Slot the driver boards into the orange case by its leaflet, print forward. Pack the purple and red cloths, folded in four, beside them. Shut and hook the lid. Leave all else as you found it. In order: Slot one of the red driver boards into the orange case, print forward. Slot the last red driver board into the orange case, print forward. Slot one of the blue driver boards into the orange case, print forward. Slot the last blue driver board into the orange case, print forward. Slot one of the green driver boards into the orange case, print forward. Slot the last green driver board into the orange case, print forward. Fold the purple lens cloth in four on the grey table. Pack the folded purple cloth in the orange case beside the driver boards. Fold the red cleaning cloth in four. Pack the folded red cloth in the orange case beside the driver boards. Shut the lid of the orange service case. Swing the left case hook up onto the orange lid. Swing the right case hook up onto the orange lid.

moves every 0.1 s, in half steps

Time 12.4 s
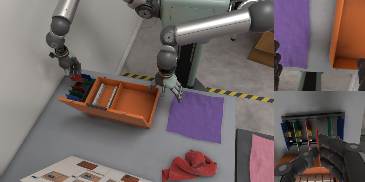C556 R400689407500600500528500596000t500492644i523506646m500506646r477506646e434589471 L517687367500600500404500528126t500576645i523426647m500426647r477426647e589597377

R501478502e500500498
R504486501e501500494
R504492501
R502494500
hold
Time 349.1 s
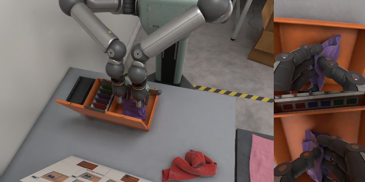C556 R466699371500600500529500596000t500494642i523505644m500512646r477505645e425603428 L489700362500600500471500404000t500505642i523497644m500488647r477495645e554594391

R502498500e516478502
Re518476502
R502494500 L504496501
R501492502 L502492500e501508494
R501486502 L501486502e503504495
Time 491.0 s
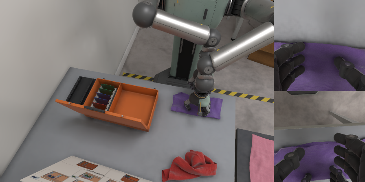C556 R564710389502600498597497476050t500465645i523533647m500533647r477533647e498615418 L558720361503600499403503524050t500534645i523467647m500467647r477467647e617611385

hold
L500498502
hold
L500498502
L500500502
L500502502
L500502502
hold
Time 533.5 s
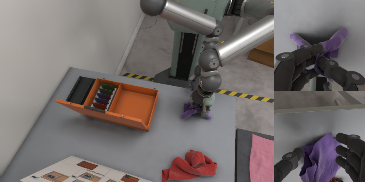C556 R563707385492594467597500475055t500463645i523536647m500536647r477536647e506605421 L556699354503599510402500522000t500505642i523497644m500488647r477496644e614607387

R500500502496500501500
R498502501493498503500 L498494501
R497502503491498502500 L497490503
R497502503487500501500 L500488502
R497502503485498503500 L500488502
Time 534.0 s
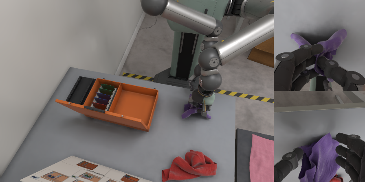C556 R563708385491591460597499476055t500463645i523536647m500536647r477536647e508605421 L556698354503599510402500522000t500505642i523497644m500488647r477496644e614607387

R497502503485498505500 L500490502
R497502503487498503500 L500488502e492488506
R497502503487498503500 L500488502e491482510
R495504503485498503500 L498488501e494486509
R496504501485500503500 L498490501e493494504
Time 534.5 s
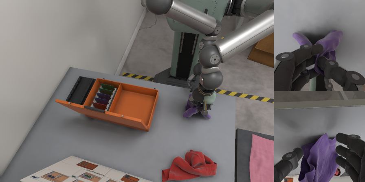C556 R562709385489585448598499478055t500463645i523536647m500536647r477536647e512605422 L556695354503599510402500522000t500505642i523497644m500488647r477496644e613603389

R498504501487500503500 L498488501e493494504
R497504503486498505500 L500488502
R497504503485498505500 L500488500
R497504503485498503500 L500488500
R497504503487498503500 L500488502
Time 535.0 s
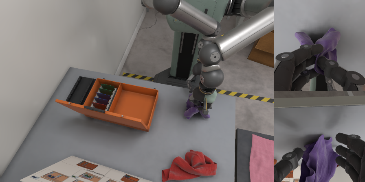C556 R562710385487577437598500479055t500463645i523536647m500536647r477536647e519605422 L556692354503599510402500522000t500505642i523497644m500488647r477496644e613601390

R495502503487500503500 L498490501
R497502503489500502500e515514495 L498490501
R498502501491498502500e502520490
L499496504
Re495512495
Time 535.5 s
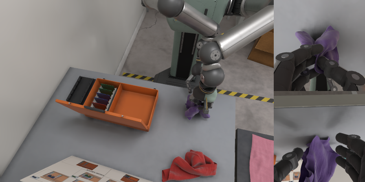C556 R561711384486571431598500481055t500463645i523536647m500536647r477536647e523608421 L556691353503599510402500522000t500505642i523497644m500488647r477496644e612600390

hold
hold
hold
hold
hold
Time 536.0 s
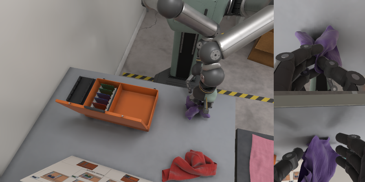C556 R561711384486571431598500480055t500463645i523536647m500536647r477536647e522609421 L556690354503599510402500522000t500505642i523497644m500488647r477496644e612600390

R497498503e500494502
R495498505500496500500e499488506 L500496502
R490498506500492500500e485488503 L500494502
R485496505498488500500
R480496508498486500500 L497494503
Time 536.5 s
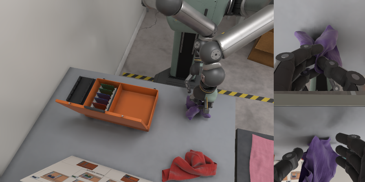C556 R559711385490571430599500486055t500463645i523536647m500536647r477536647e520606422 L556690353503599510402500522000t500505642i523497644m500488647r477496644e612600390

R478498507500482500500 L497492503
R478498507500480500500 L500490502
R476496507500480500500 L500490502
R478496507500480500500 L499492504
R478496505498480500500 L499492504
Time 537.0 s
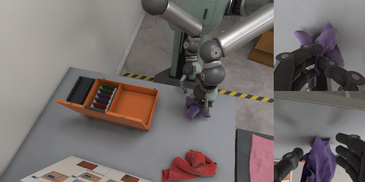C556 R554711386503571429600500504055t500463645i523536647m500536647r477536647e506605422 L556688353503599510402500522000t500505642i523497644m500488647r477496644e612599391

R478498505498480500500 L500492502
R481498504500480500500 L500492502
R479498501500480500500 L499492504
R480498499500480500500 L499492504
R480498497500480500500 L500492502
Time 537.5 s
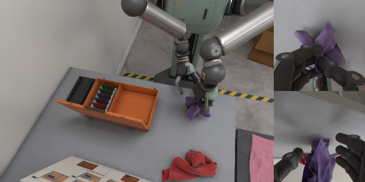C556 R549711386516571431597500523056t500463645i523536647m500536647r477536647e485606424 L555686354503599510402500522000t500505642i523497644m500488647r477496644e612598392

R479498495500480500500 L500492502
R477498493500480500500 L500492502
R478498491500480500500 L500490502
R480498487500480500500 L501490502
R480498487498480501500 L501492502
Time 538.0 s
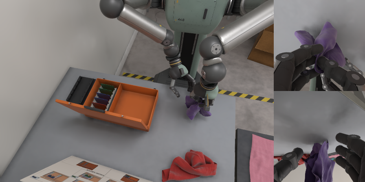C556 R544711384529571436592500540056t500463645i523536647m500536647r477536647e462612432 L555684354503599510402500522000t500505642i523497644m500488647r477496644e612597392

R484498488498482501500 L501494502
R488500491500486500500e457524525 L501494502
R491500494500490500500e469520517
R495498497e481512510 L501496502
R498498500500498500500
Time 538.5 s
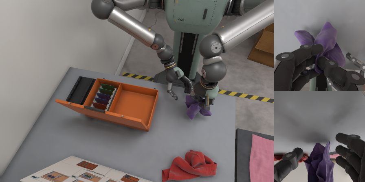C556 R541711381536571439586500551056t500463645i523536647m500536647r477536647e453616438 L555683354503599510402500522000t500505642i523497644m500488647r477496644e612597393

hold
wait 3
R502498500
L501500502
R502498500
L503500503
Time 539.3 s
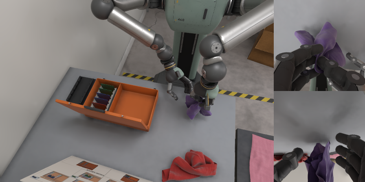C556 R541711381536571439586500551056t500463645i523536647m500536647r477536647e452616438 L555683354503599510402500522000t500505642i523497644m500488647r477496644e612597393

hold
hold
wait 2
R502496500500498500500
R500494500 L501496502e493494504
R496488499498494500500 L502494500e492490508
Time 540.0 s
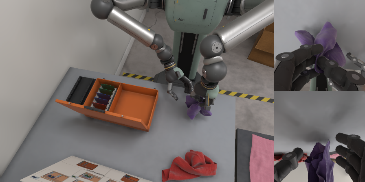C556 R541710381537571440585500552056t500463645i523536647m500536647r477536647e452616438 L556683354503599511402500522000t500505642i523497644m500488647r477496644e612596393

R496484499498490500500 L501492502e492490508
R494480499498488500500 L501490502
R491476496498486500500e471510526 L502488500
R491476494498484500500e467518529 L504488501
R491476494498482500500e469518528 L504486501
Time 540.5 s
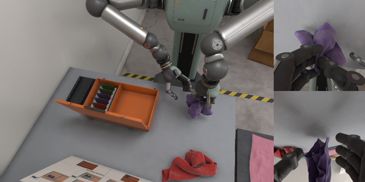C556 R539704379545569444578500563056t500463645i523536647m500536647r477536647e445617445 L556681353503599511402500522000t500505642i523497644m500488647r477496644e611594395

R491476494498482500500 L504486501502500500500
R494476492499482498500 L504486501
R496480493499482498500 L504486501
R496482493498482500500 L504486501
R496482491498482500500 L503486503
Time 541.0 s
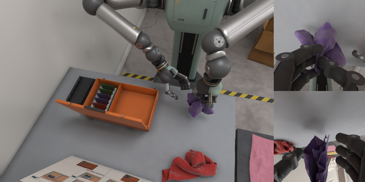C556 R537699377555568452566500575056t500463645i523536647m500536647r477536647e440619451 L557677353503599511402500522000t500505642i523497644m500488647r477496644e611592396

R496484491499484498500 L503486503
R496486489499484498500 L504486501
R498488489498482500500 L504488501502500499500
R498488489500482500500 L504488501
R496488489500482498500 L504486501
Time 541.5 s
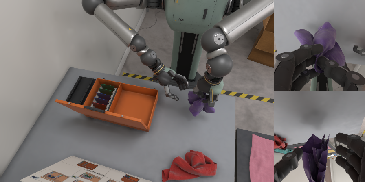C556 R536696374563567461553500585056t500463645i523536647m500536647r477536647e439619452 L557674353503599513402500522000t500505642i523497644m500488647r477496644e609591397

R498488489499482498500 L506484501
R498490489499482498500 L505486503
R498490489499482498500 L503488503
R498490489498484500500 L504488501502500500500e488492509
R498492489498484500500 L504488501e485490513
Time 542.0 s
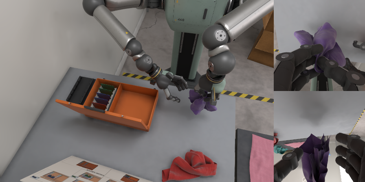C556 R535693371570565471538500592056t500463645i523536647m500536647r477536647e440619450 L558671353503599513402500522000t500505642i523497644m500488647r477496644e609589399

R498494489499484498500e512498484 L504486501e487492511
R498498491499486498500 L504488501
R499498494498490500500 L504490501
R501498496500494500500
R502498499500496500500
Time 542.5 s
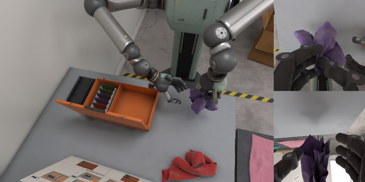C556 R535693369573564478529500596056t500463645i523536647m500536647r477536647e442619448 L558669353503599513402500522000t500505642i523497644m500488647r477496644e608587401

L501498502
hold
hold
hold
hold
R502498500t500501500i500499500m500499500r500499500
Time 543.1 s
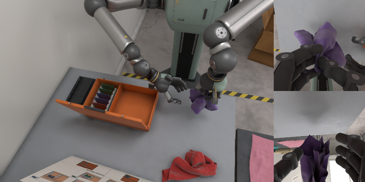C556 R535693369574564478528500596056t500463645i523536647m500536647r477536647e442619447 L558668353503599513402500522000t500505642i523497644m500488647r477496644e607587401

R504498501500500498500t500504500i500496500m500496500r500496500
R506498499499500496500t500508500i500492500m500492500r500492500
R507496497497500495500t500510500i500490500m500490500r500489500
R509496498497500493500t500512500i500488500m500489500r500488500
R511496498497500493500t500512500i500488500m500488500r500488500
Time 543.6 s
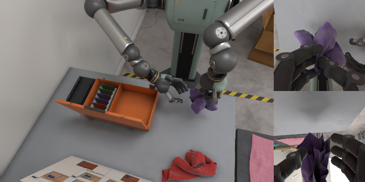C556 R536692368576561478528500596037t500472645i523526647m500526647r477526647e442621447 L558668353503599513402500522000t500505642i523497644m500488647r477496644e607587401

R511498498497500493500t500506500i500496500m500496500r500496500
R511496498497500493500t500505499i500497499m500497499r500497499
R509496498497500493500t500501500i500498500m500499500r500498500
R509496498497500493500t500504500i500495500m500495500r500495500
R511496498498500491500t500504500
